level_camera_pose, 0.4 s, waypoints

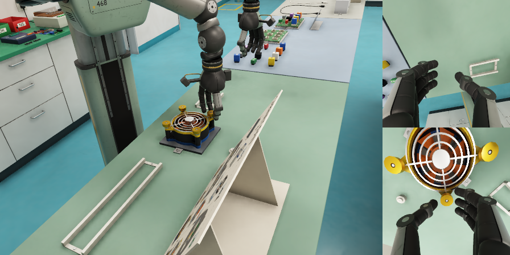R 33 494 852, -2 100 3, -26 -4 96, 34, tips 0 -27 145, 23 25 147, 0 25 147, -23 25 147. L 192 411 1152, -2 100 -1, -71 -2 -70, 34, tips 0 27 145, 23 -25 147, 0 -25 147, -23 -25 146. Base. Camera 573, -4 54 84, 100 8 0
R508624463498600503474496596034t500500500i500500500m500500500r500500500 L548603538498600499429498430034t500500500i500500500m500500500r500500500 B500500500

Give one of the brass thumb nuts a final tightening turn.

R508624463498600503479496598010t500512500i500490500m500487500r500489500 Li500501499
